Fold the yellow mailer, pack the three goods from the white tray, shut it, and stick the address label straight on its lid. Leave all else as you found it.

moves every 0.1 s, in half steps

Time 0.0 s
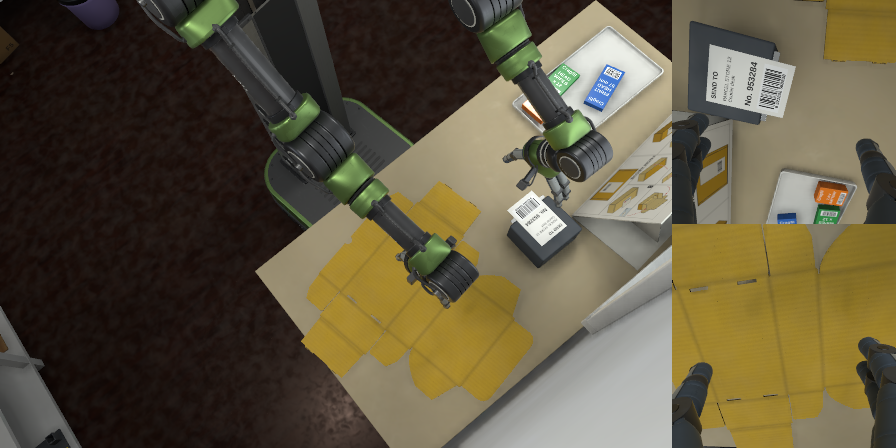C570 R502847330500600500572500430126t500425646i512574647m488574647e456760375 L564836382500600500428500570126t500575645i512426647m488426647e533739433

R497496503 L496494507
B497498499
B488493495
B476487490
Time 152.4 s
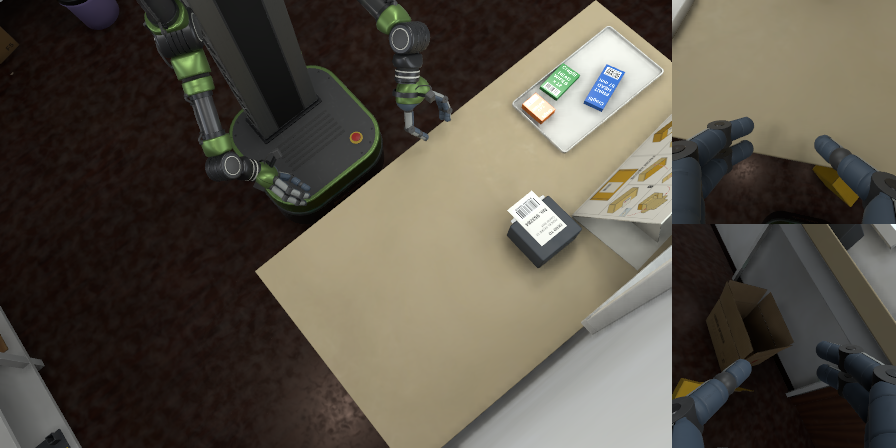C570 R423896404587538468509425434058t500462645i512537646m488537646e362808477 L512867435545579459428505430054t500536645i512465647m488465647e447809537

R485420461448440470500 L472514532
R481418463446440469500 L473512530
R478416464446440466500 L473514530501502503500
R477416463446440466500 L473514530502502504500
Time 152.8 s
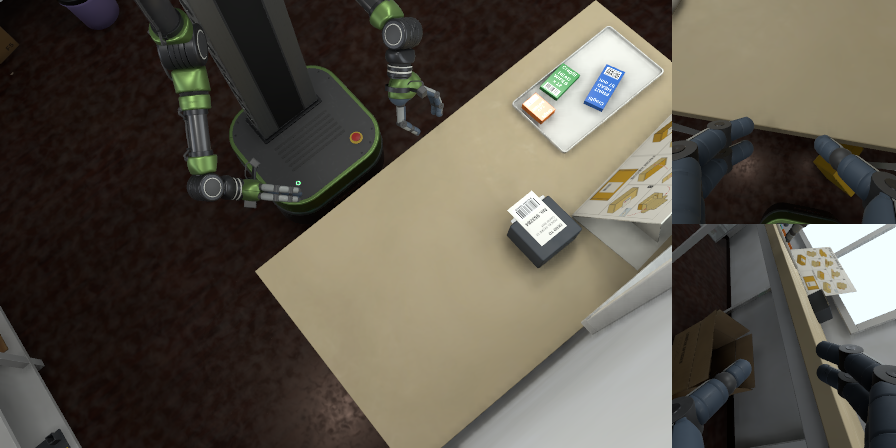C570 R420881398599513495511406467058t500462645i512537646m488537646e365809468 L507870440544581460427505431054t500536645i512465647m488465647e444808541

R475416465444442465500 L473514530
R477416466444442465500 L478510526
R476416467444442465500 L481508521502502501500
R476416467444442465500 L485506519
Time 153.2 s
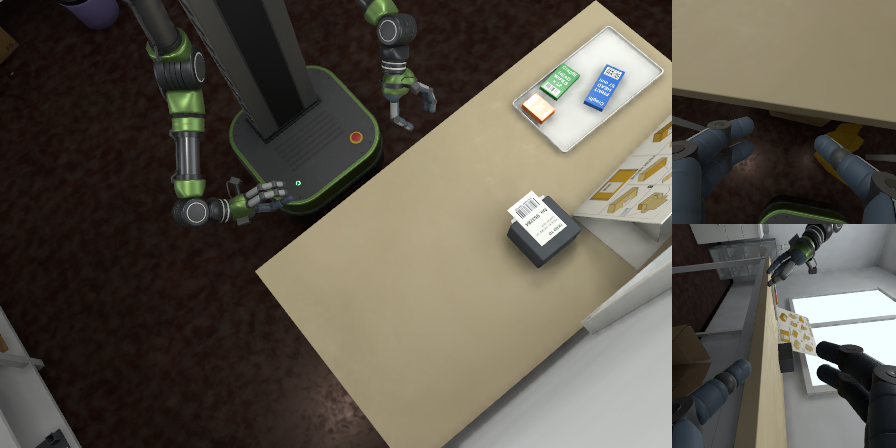C570 R415865392595496530495400503058t500462645i512537646m488537646e365809454 L503872444542582461427505432054t500536645i512465647m488465647e441808545

R476420467446444466500 L485508519
R479426470450448467500 L485508519502500501500
R482438476458456472500 L486506517
R488460485473472482500
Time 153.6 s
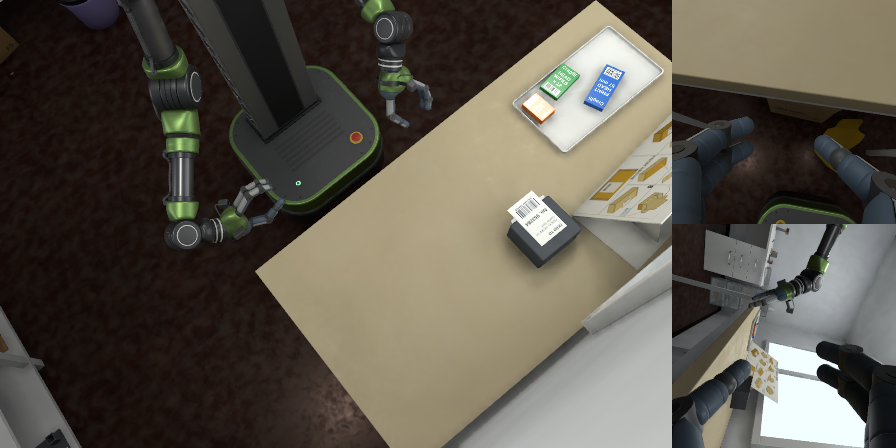C570 R411853387580493559472408527058t500462645i512537646m488537646e365807439 L500873447542582461427505432054t500536645i512465647m488465647e439807548

R494480494487488491500 L496502507
R499494502
hold
R501500503500500500500
hold
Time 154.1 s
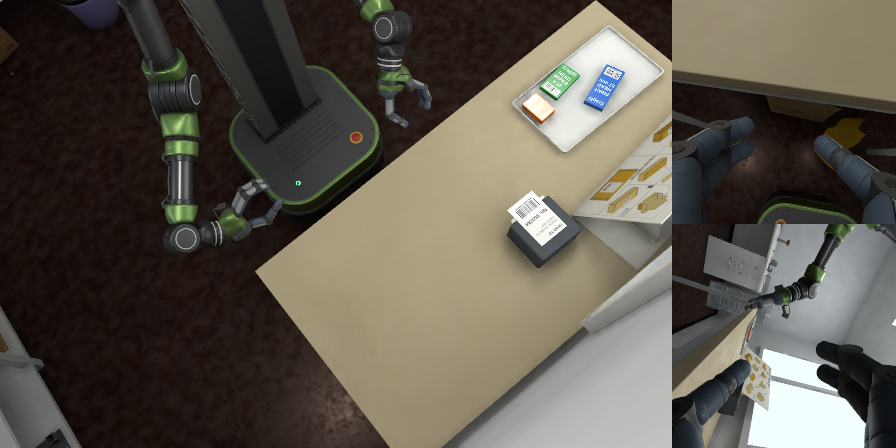C570 R411851387578493562469409529058t500462645i512537646m488537646e365806437 L500874447542582461427505432054t500536645i512465647m488465647e439807548

hold
R499498504
hold
R499496504
hold
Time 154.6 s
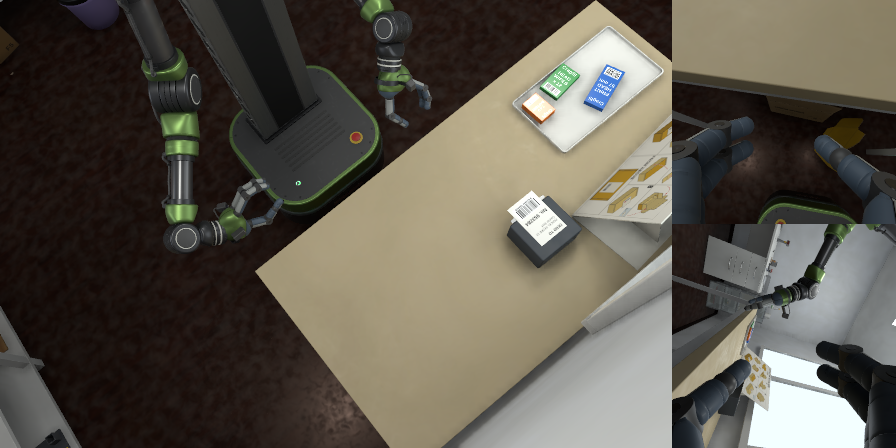C570 R411851387578493562469409529058t500462645i512537646m488537646e365806437 L500874447542582461427505432054t500536645i512465647m488465647e439807548

hold
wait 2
R501502503 L499502502
R501508503e500510500 L499508502e501510498
R499516502e500518500 L499516502e500518500
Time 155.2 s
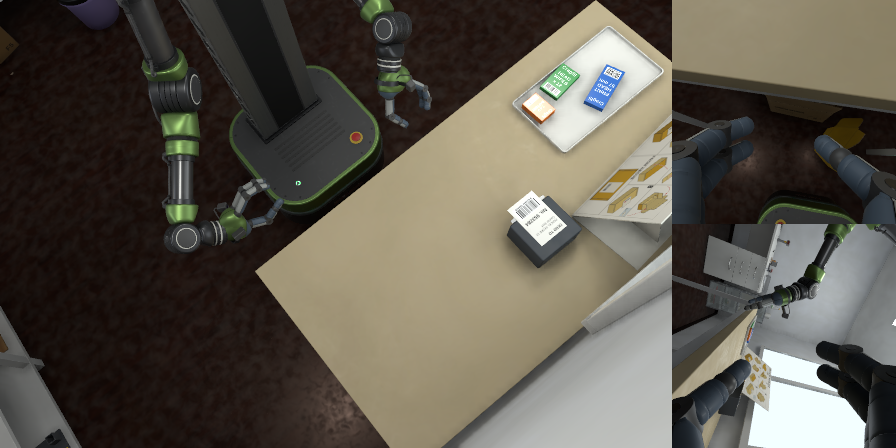C570 R411852387578493562469409529058t500462645i512537646m488537646e365807437 L500875447542582461427505432054t500536645i512465647m488465647e439807548

R499524502e500528500 L501524503e500528500
R499530502e500534500 L501530503e500534500
R499538502e500540500 L501538503e500540500
R501546503e501546498 L499546502e501546498
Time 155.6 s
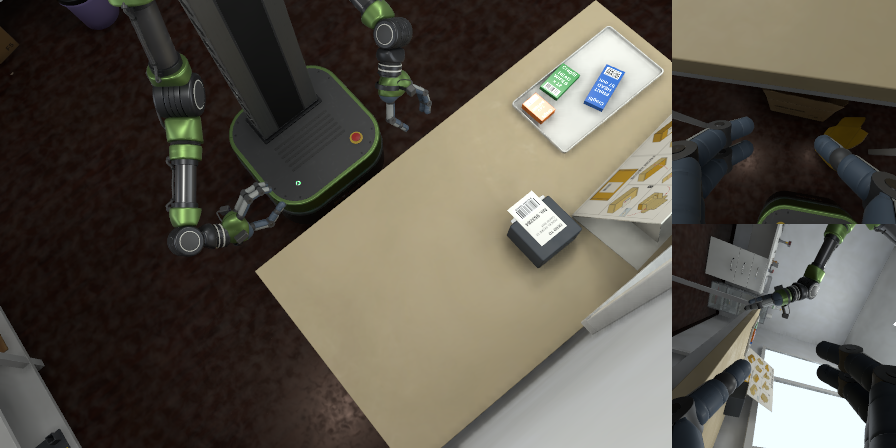C570 R411859387578493562469409529058t500462645i512537646m488537646e365812437 L500881447542582461427505432054t500536645i512465647m488465647e439813548

R501552503e499548497 L499552502e501550498
R501558503e499548494 L499558502e502550497
R499556502e499548494 L499556502e502550497
R499552502e501548496 L499554502e501550498
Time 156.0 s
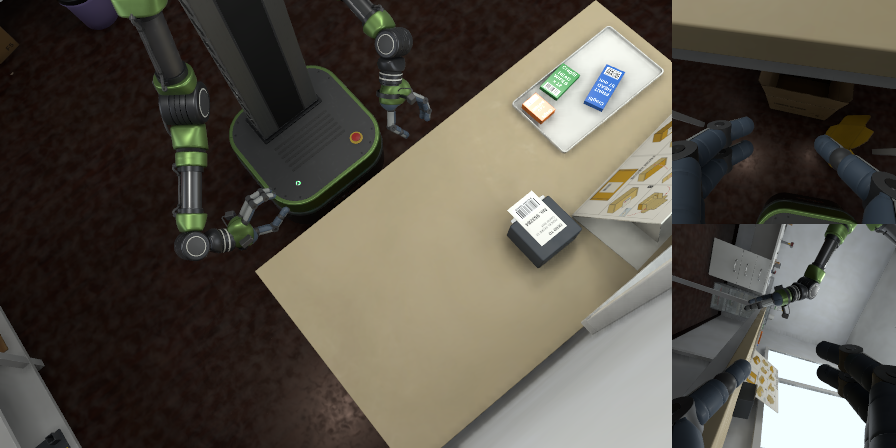C570 R411869387578493562469409529058t500462645i512537646m488537646e365821437 L500891447542582461427505432054t500536645i512465647m488465647e439822548

R499548502e501548498 L501548503e501550498
R499546502e500548500 L501546503e501550498
R499546502e500548500 L501546503e501550498
R501548503e500548500 L499548502e501550498
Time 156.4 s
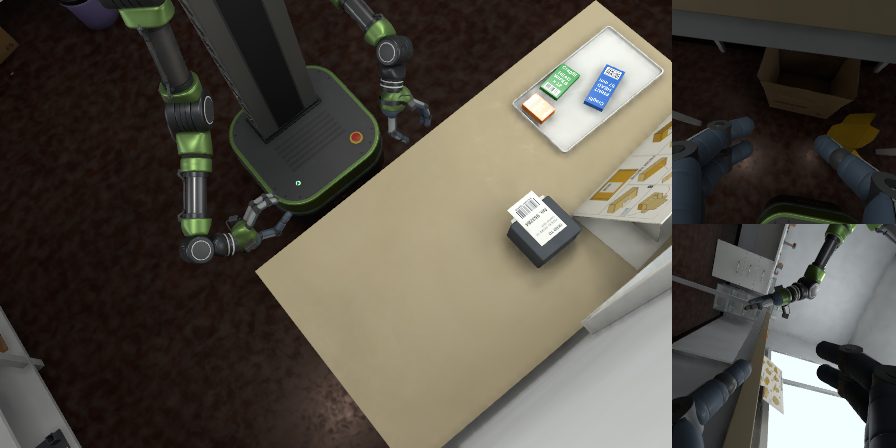C570 R411878387578493562469409529058t500462645i512537646m488537646e364830437 L500900448542582461427505432054t500536645i512465647m488465647e439831548

R501546503e500548500 L499548502e501550498
R501548503e501548498 L500548500e501550498
R499546502e500548500 L502546501e501550498
R499546502e500548500 L501546503e501550498
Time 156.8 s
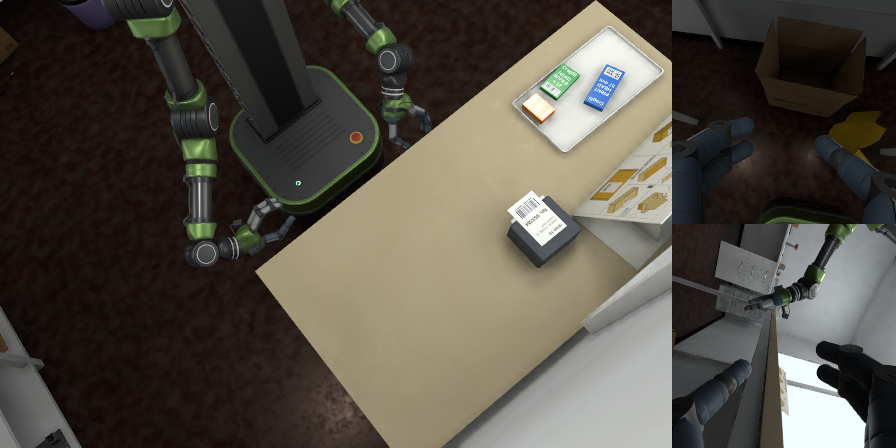C570 R411887387578493562469409529058t500462645i512537646m488537646e365839437 L500909447542582461427505432054t500536645i512465647m488465647e439840548

R499546502e501548498 L499548502e500550500
R501548503e501548498 L499548502e500550500
R501546503e501548498 L499548502e501550498
R500546500e501548498 L501546503e501548498
